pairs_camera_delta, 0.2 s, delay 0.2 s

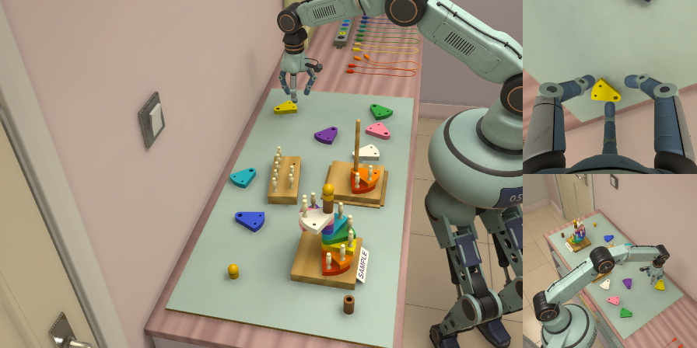R 112 -258 1738, 8 79 61, -95 25 -20, 50, tips 0 -33 146, 28 17 146, -28 16 146. Base. Camera 978, -7 -78 -62

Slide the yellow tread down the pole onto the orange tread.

position x=-20 y=-11 z=+74 rotation rx=+0.3 ry=-0.3 rz=+0.2 grip=+1 thumb thumb_x=+0 thumb_y=+0 thumb_z=+0 index index_x=+0 index_y=+0 index_z=+0 middle middle_x=+0 middle_y=+0 middle_z=+0 | base forward=+0 left=+0 turn_left=+0.0
